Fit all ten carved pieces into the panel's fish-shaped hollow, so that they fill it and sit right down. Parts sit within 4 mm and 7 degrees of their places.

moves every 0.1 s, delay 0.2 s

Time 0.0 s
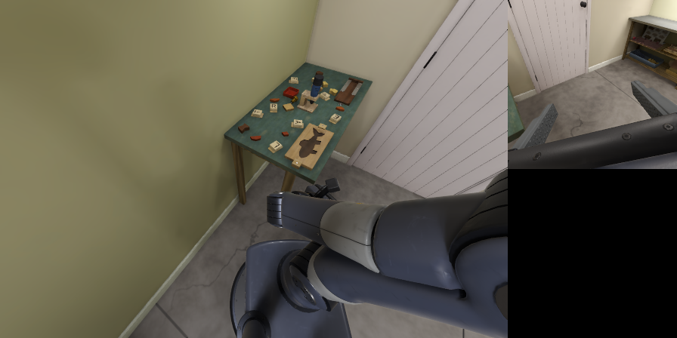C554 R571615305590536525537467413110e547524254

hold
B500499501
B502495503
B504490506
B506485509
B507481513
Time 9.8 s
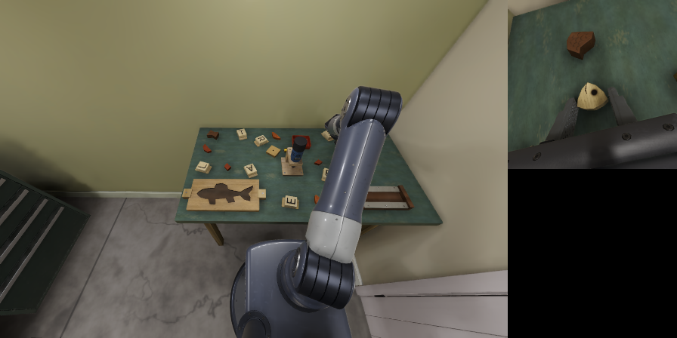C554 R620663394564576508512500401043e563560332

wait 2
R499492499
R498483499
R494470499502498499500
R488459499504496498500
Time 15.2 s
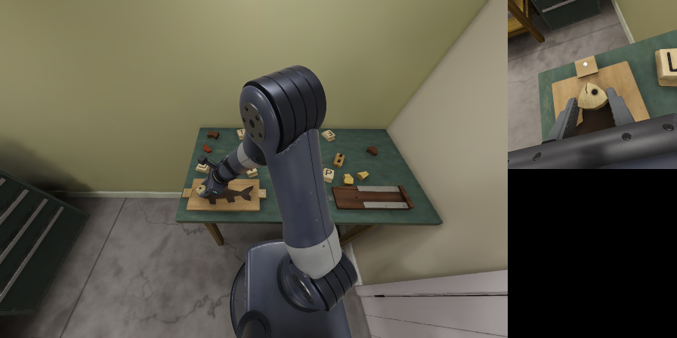C554 R450658336435576500501501600043e511539304

R500504500
R500503500
R500502499
hold
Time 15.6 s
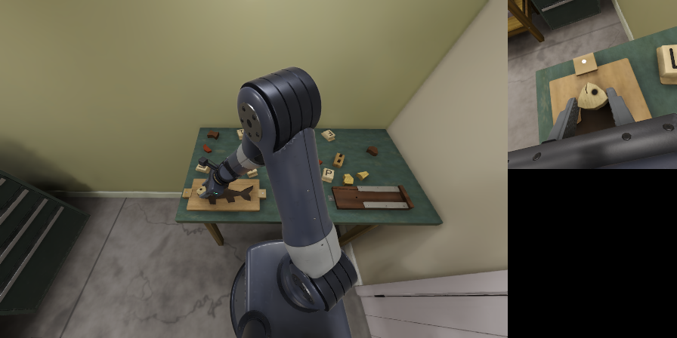C554 R450660336435576500501501600043e510540305

hold
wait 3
R501500499
hold
hold
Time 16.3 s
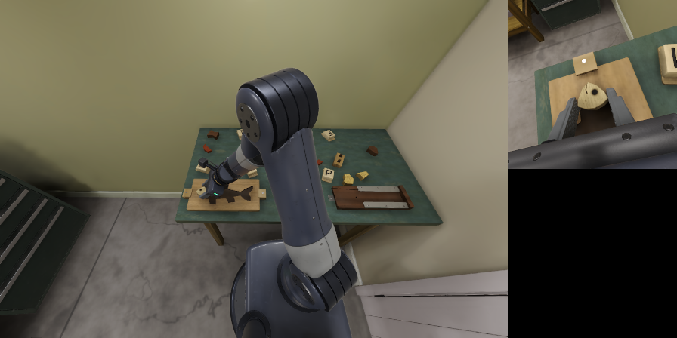C554 R450660336435576500501501600043e510540306

R501500499500500500510
hold
hold
hold
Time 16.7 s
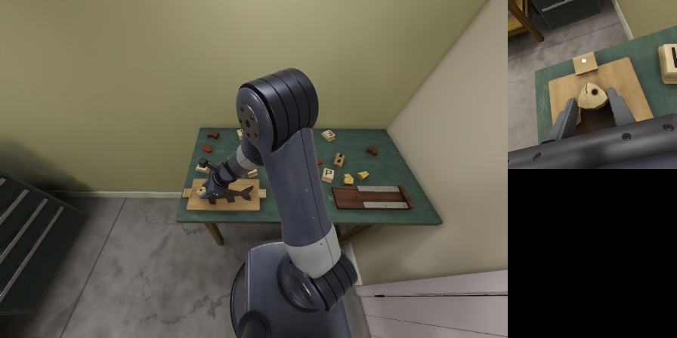C554 R450660336435576500501501600053e509540306

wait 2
R501492500500500500523
R500484501
R498482508501500502500
R494484518502499505500
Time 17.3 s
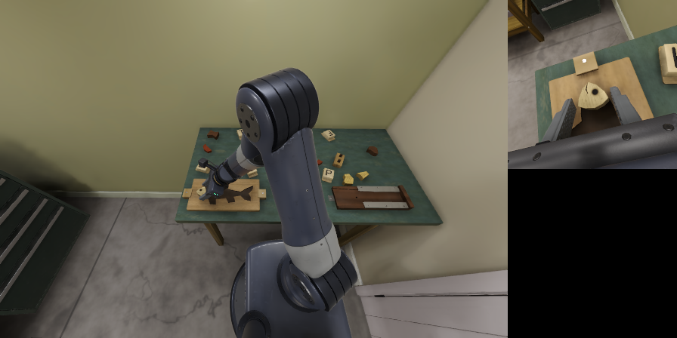C554 R450658336435576500501501600059e511538304

R488485535498494508500
R486487549494488509500
R490493557494485508500
R494498557495484505500
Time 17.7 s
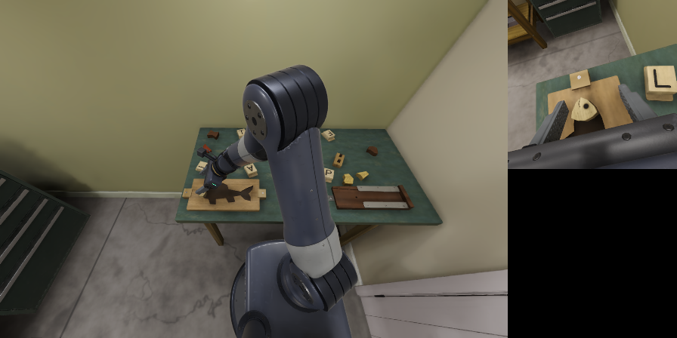C554 R445651348429570494494502600076e512543312

R497501555497484502500
R499502552500484500500
R501502549502485498500
R501502546504487497500
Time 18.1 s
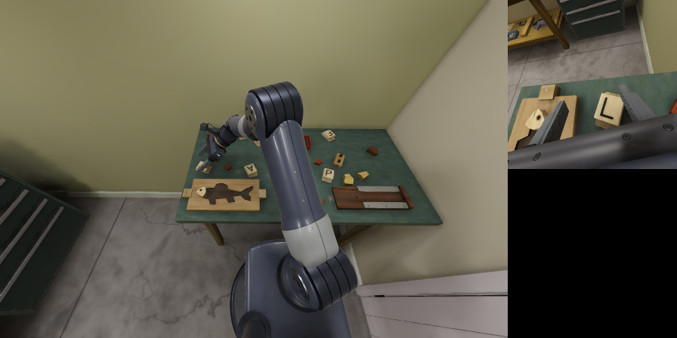C554 R442651372430566472470509595076e510562331

R501503543506489496500
R502504539508492496500
R502504532508495497500
R501504524506498499500
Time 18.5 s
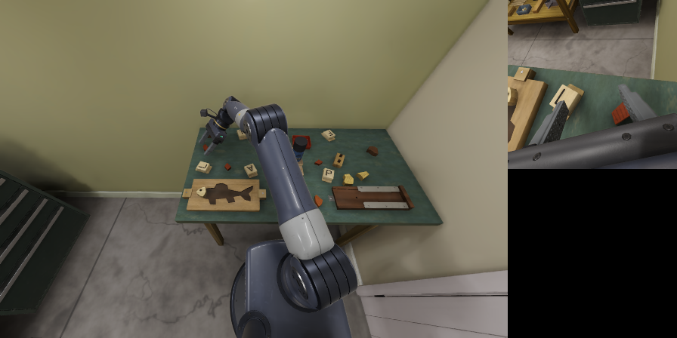C555 R443653392441571463452506588076e508583342

R500502513
hold
hold
hold
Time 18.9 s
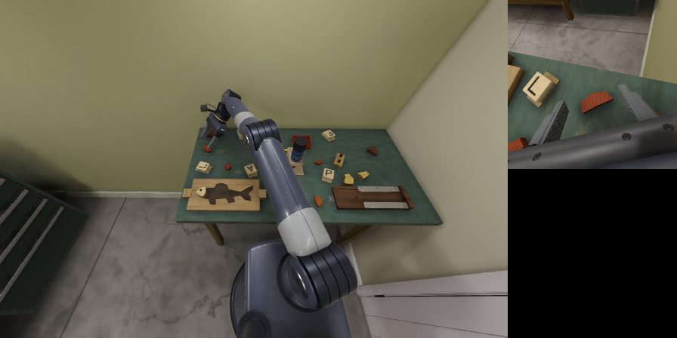C555 R443655401443575466449501586076e507592344

hold
hold
R500498499
hold
hold
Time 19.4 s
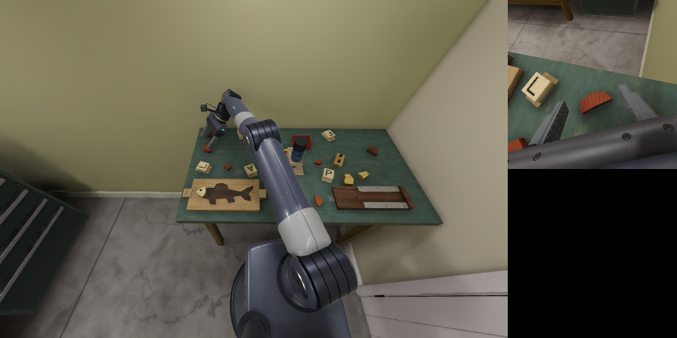C554 R443655401443575466450500586076e507592344

hold
R499504498501500501500
R498511496
R498516496
R499518497
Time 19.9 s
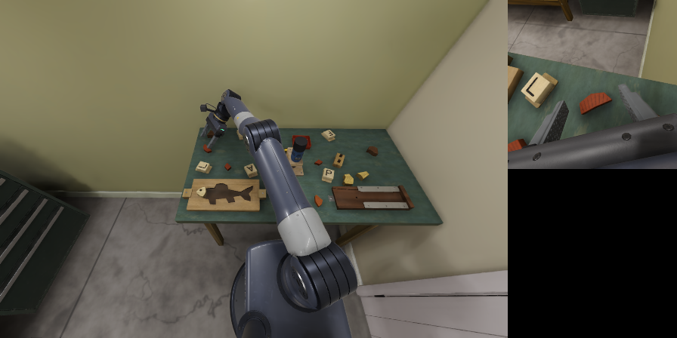C554 R442657401442575467450500586076e507592344

R499514498
R500509499
R501504499
hold
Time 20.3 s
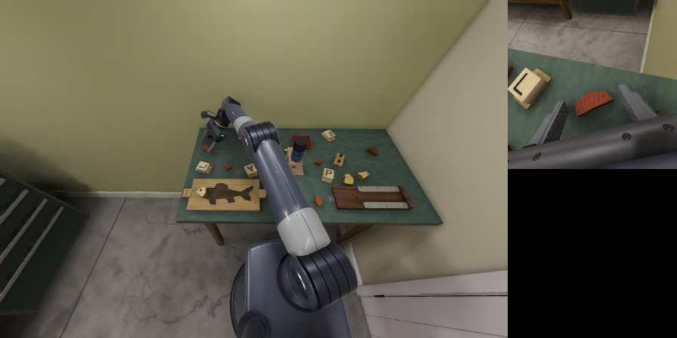C555 R441664400442575467450499586076e506595345

hold
R501499499500501500467
hold
hold
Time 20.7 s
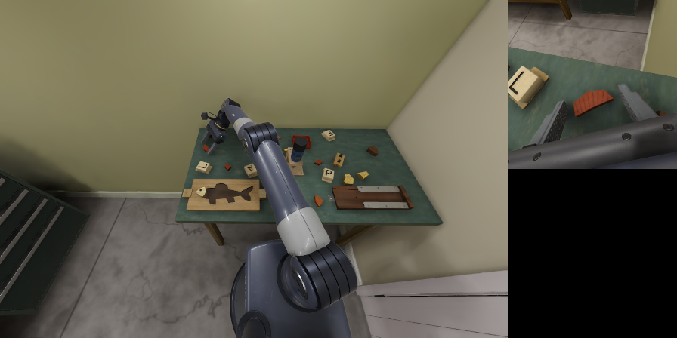C554 R441664400442575467450499587076e506595345

hold
hold
hold
hold
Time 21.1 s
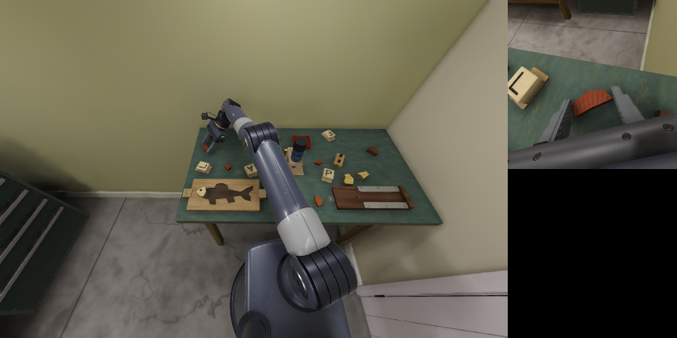C554 R441664400442575467450500587056e506595345

hold
R501492499
R501484499
R504479496499503500500
R507479493497507501500
R510481490494516502500
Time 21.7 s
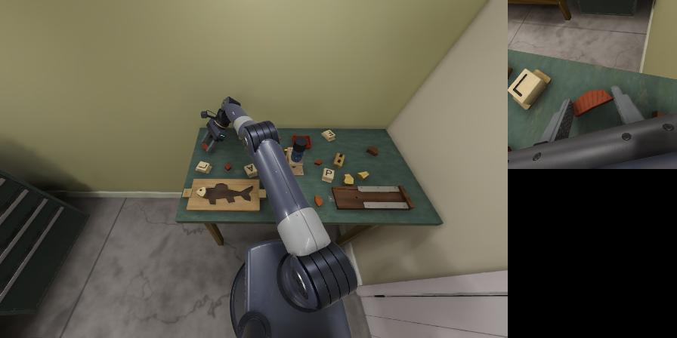C555 R441660400442575468451500587056e507590344

R512486487491523502500
R513488485490527502500
R512490484490529502500
R511492482491530501500
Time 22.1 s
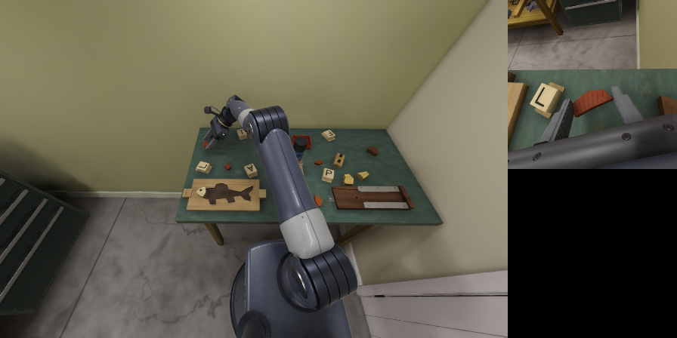C554 R445653395432570477476508597056e512570337

R511494481491530500500
R510495479492530499500
R509496477493530498500
R508497475494530497500
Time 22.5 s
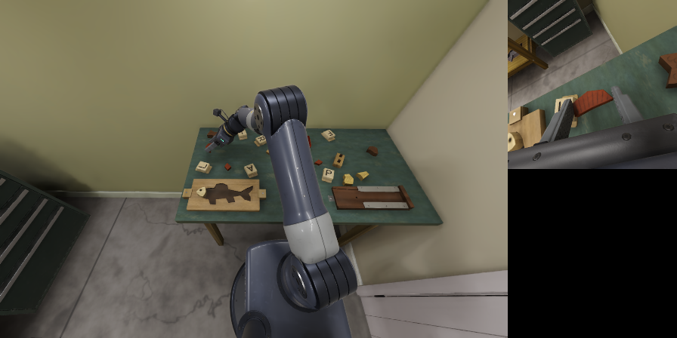C554 R450650388426568501521522595056e516554326

R507498475495530497500
R507499473496531496500
R507501472497531495500
R508502471498530495500
